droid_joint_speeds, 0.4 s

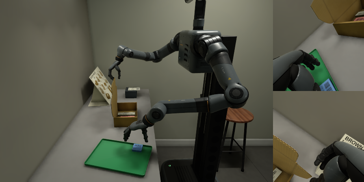R joints 33 49 -31 109 47 -83 49, 595 -199 1090, -20 13 -97, 98 -2 -20, 29, tips 17 24 123, 26 69 125, 6 70 124, -15 70 121. L joints -16 49 -18 112 37 -37 7, 460 318 888, 5 -5 -100, -94 32 -7, 91, tips 17 7 124, 28 -100 125, 6 -100 124, -17 -101 121. Torso joints 816. Base. Camera 490 1115 1462, -4 -94 -35, -100 5 -2

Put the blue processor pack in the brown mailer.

[0.00, 0.00, 0.00, 0.01, 0.00, 0.00, 0.00, 0.69, 0.000, 0.000, 0.000, 0.000, 0.000, 0.000, 0.000, 0.000, 0.000, 0.000, 0.000, 0.000, 0.02, -0.13, -0.01, -0.16, -0.14, -0.04, 0.11, 0.05, 0.000, 0.000, 0.000, 0.000, 0.000, 0.000, 0.000, 0.000, 0.000, 0.000, 0.000, 0.000, 0.000, 0.000, 0.000, 0.000]
